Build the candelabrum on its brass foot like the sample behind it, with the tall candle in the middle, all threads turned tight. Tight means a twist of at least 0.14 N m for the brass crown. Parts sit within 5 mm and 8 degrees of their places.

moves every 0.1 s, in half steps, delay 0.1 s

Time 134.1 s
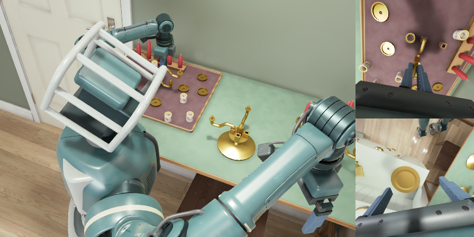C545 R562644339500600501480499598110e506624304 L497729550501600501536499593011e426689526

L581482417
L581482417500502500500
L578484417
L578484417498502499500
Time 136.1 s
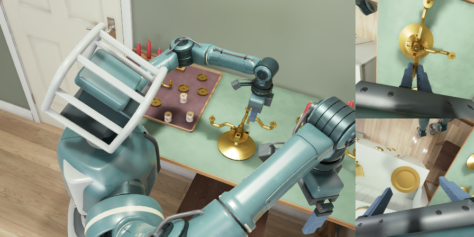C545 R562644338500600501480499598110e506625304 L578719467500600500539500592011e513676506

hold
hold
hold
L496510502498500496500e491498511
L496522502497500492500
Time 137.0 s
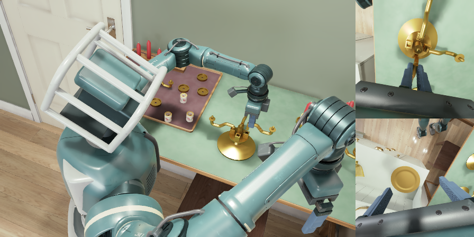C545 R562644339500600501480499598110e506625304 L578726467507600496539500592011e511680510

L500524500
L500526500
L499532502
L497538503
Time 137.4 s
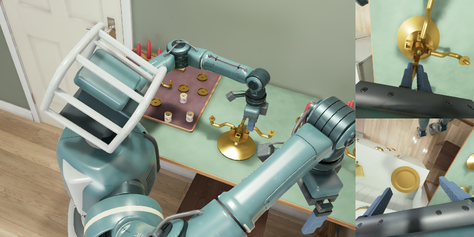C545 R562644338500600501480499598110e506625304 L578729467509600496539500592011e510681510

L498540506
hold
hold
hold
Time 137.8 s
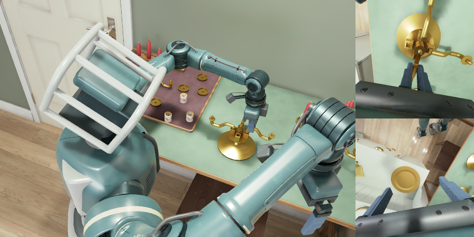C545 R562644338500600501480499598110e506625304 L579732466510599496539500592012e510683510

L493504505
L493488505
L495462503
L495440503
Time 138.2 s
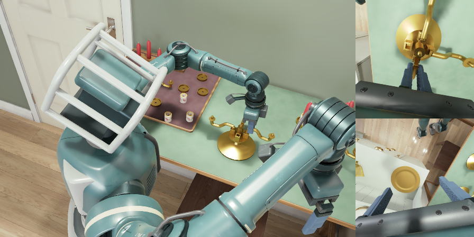C545 R563645339500600501480499598110e506625304 L579732466509599495539501592011e510683511

L497442500e502470494
L500460500e501476496
L501480498
hold
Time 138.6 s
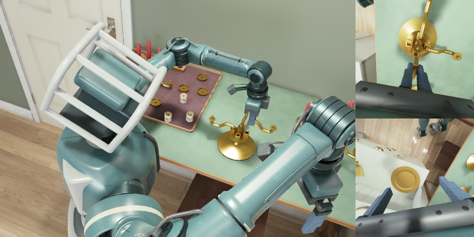C545 R562644339500600501480499598110e506625304 L578722467508600496539500592011e510678510

L500498500
hold
L500500500
L499506502498500496500
L499516502496500489500
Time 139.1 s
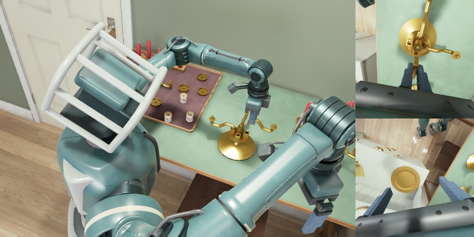C545 R562644339500600501480499598110e506625304 L578721467508600496539500592011e511677509

L499528502492500482500
L499536502492500479500
L499532502493500483500
L498524499
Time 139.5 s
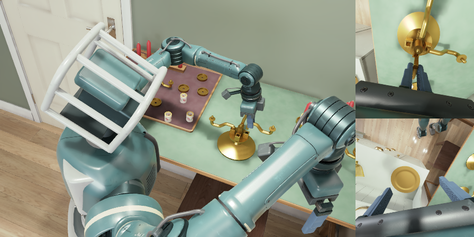C545 R562644339500600501480499598110e506625304 L578726467519598492539500592011e506681514

L500518497
L500518500
L500520500
L500524500
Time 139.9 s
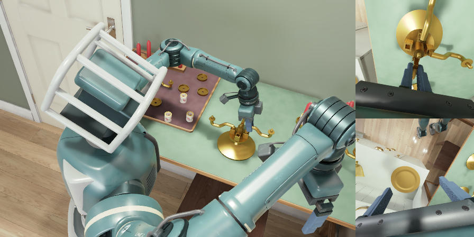C545 R562644339500600501480499598110e506625304 L578731467523597490539500592011e504684516

L499526502
L499520502
L497512503500500500500
hold
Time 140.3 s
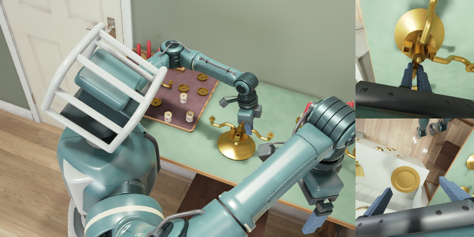C545 R562644339500600501480499598110e506625304 L578735467523597490539500592011e504686516

hold
L496504502500500500513
hold
L500502500
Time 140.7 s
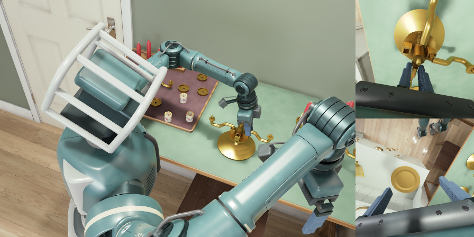C545 R562644339500600501480499598110e506625304 L578736467523597490539500592020e504686516

hold
L501498498
L500486500
L497468503
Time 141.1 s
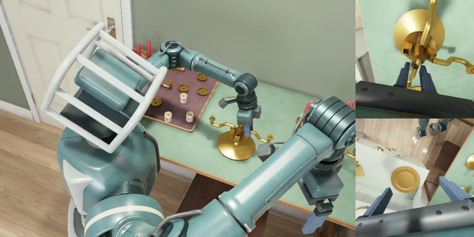C545 R562644339500600501480499598110e506625304 L578736467523597490539500592024e504686516

L488442514500500503500e489468506
L473426527502500504508
L452434549502500504500
L432456571503500505500
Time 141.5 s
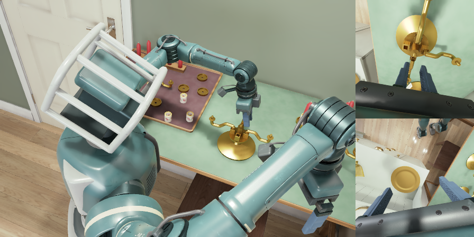C545 R562644339500600501480499598110e506625304 L574724471521597491539500592030e502681517

L422480583502500507500
L419496586502500507500
L418508585502500507500
L418514585503500508500
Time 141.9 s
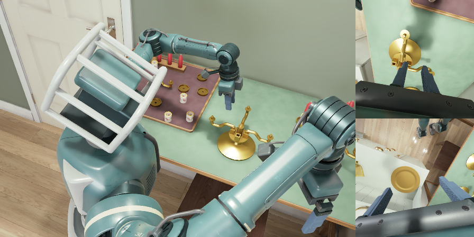C545 R562644339500600501480499598110e506625304 L558720488518598492539500592032e486681526

L418520585503500508500
L421522585503500505500
L421522585503500505500
L421522585503500508500
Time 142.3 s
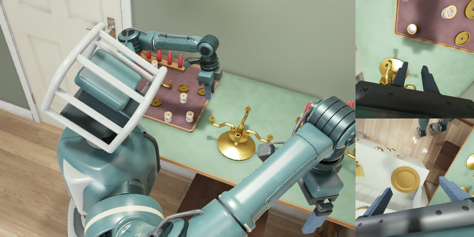C545 R562644339500600501480499598110e506625304 L541724505514599494539500592032e465684531

L419524583503500508500
L419524583505500507500
L419522583503500505500
L421522585502500507500
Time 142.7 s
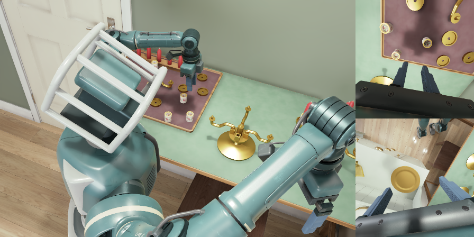C545 R562644339500600501480499598110e506625304 L526728520509600497539500592032e447686531

L421522585503500508500
Re500498500 L420524582505500507500e441510483
L420522582503500505500
L422522583503500505500
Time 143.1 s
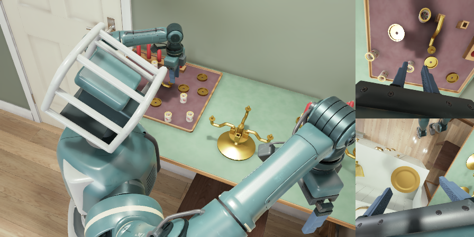C545 R562644339500600501480499598110e506625304 L507733540504600499540499592032e432688528

L425522580503500508500
L431520573
L447514555502500504500
L467508535503500503500
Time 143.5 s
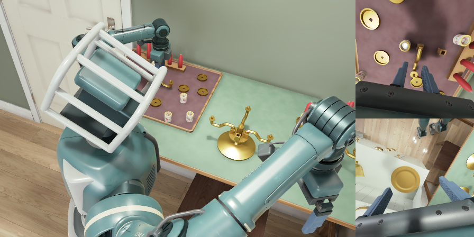C545 R562644339500600501480499598110e506625304 L493737554501600500540500592032e424688524

L486504517
hold
hold
hold
L500510500
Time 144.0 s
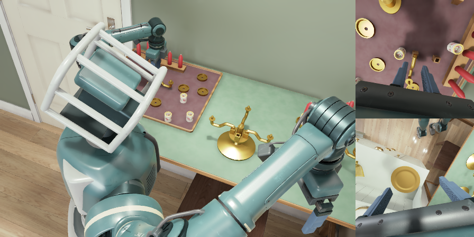C545 R562644339500600501480499598110e506625304 L489739559499600501540499592032e422688524

L501524498
L500544500e501506498
L500554500500498500500e503508500
L500548500
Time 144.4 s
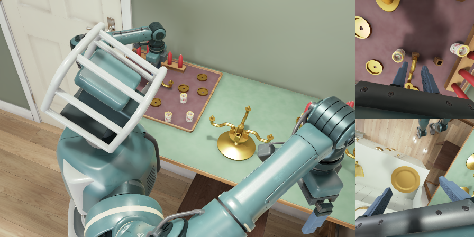C545 R562644339500600501480499598110e506625304 L489743559499600501540499592032e422688524

L498534499
L498518499
hold
hold
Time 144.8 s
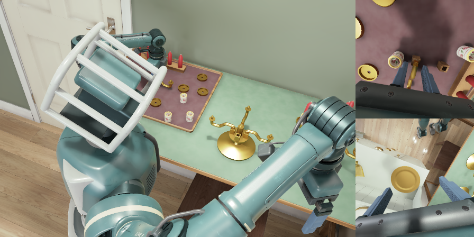C545 R562644339500600501480499598110e506625304 L488751559499600501539499592032e422689524

L500500500500500500468
hold
hold
hold
hold
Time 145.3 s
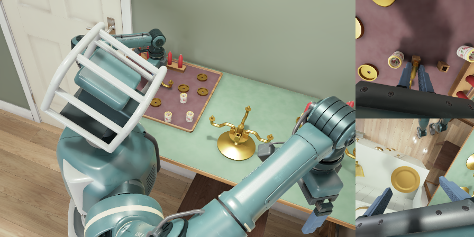C545 R562644339500600501480499598110e506625304 L488751559499600501539499592012e422689524

hold
hold
L502496501498500499500
L502494501498500496500
L500486500
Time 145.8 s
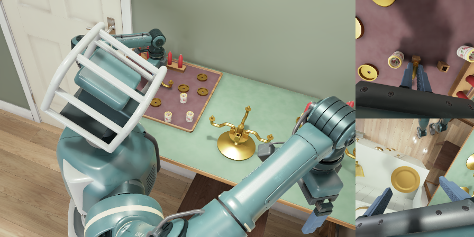C545 R562644339500600501480499598110e506625304 L488751559499600501539499592011e422689524

L500476500
L500470500
L501464498
L504454495498504499500
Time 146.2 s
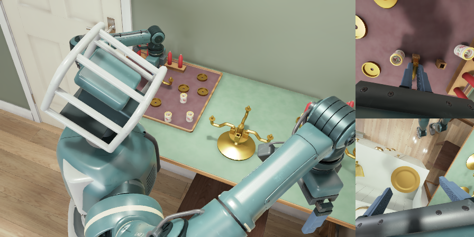C545 R562644339500600501480499598110e506625304 L488748559501600501539499592011e421688523

L509442489498508499500
L525432471500518500500
L541428451500528500500
L554438433500536500500
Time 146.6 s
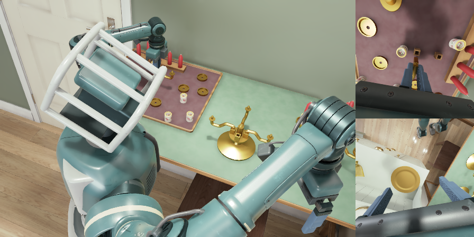C545 R562644339500600501480499598110e506625304 L491736556501600500545499589011e422688524

L562454424500538500500e544500517
L567466418499538502500e552500519
L567474415499538502500e558498519
L568480413500538500500
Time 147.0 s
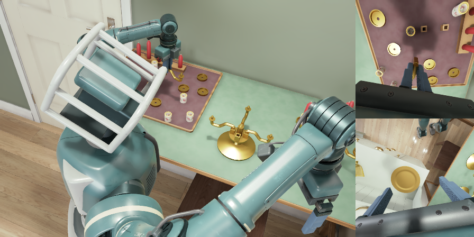C545 R562644339500600501480499598110e506625304 L503725541501600500567499574011e430688527

L567486415498538499500
L569490415498538499500
L569492415498538499500
L569492412500538500500
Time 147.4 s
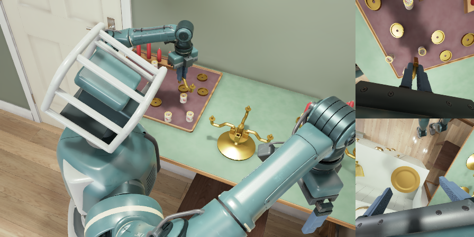C545 R562644339500600501480499598110e506625304 L515722525501600500583500556011e444686531

L568492413500538500500
L568494413498538499500e593486494
L569492415498538499500e591484490
L569492415498538499500e595484482
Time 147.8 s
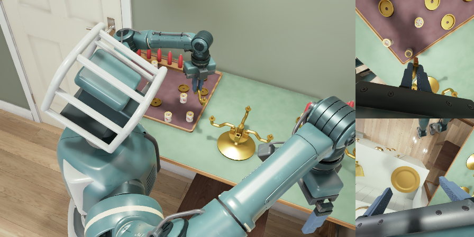C545 R562644339500600501480499598110e506625304 L532720505500600500596500528011e463684532

L568492413500538500500e600486473
L568492413500538500500e598486467
L568492413498540499500e592486461
L567492415498538499500
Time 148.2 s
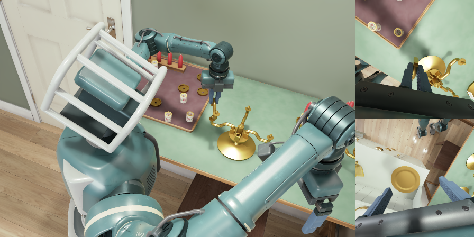C545 R562644339500600501480499598110e506625304 L546719487500600500600500500011e484681527

L567494415498538499500
L565498419500536500500
L558504428500532500500
L539512449498524499500
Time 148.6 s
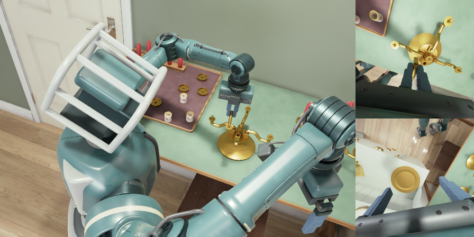C545 R562644339500600501480499598110e506625304 L560718469500600500596500473011e503679516

L522516472498516499500
L509512489
hold
hold
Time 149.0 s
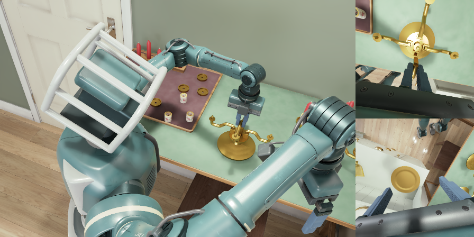C545 R562644339500600501480499598110e506625304 L566720462500600499592500461011e510680510

hold
hold
L499508502
L499518502
L499530502
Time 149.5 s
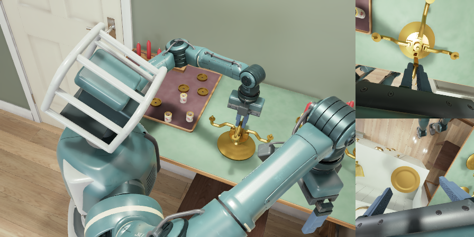C545 R562644339500600501480499598110e506625304 L566722462500600499592499461011e510680511

L500538500497500500500
L500534500
L500524500e497504503
L500516500
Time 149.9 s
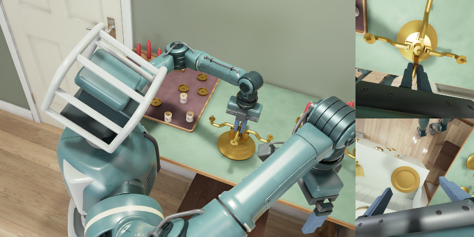C545 R562644339500600501480499598110e506625304 L566728462500600498592499461011e509684512

L500516500
L500522500
L500524500
L500524500
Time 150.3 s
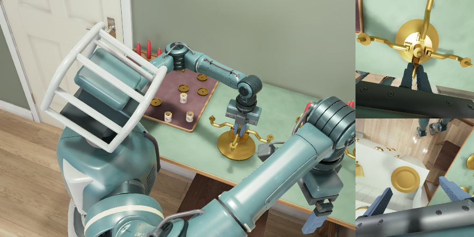C545 R562644339500600501480499598110e506625304 L566733462500600498592499461011e509685512

L500518500
L500510500
hold
L500500500
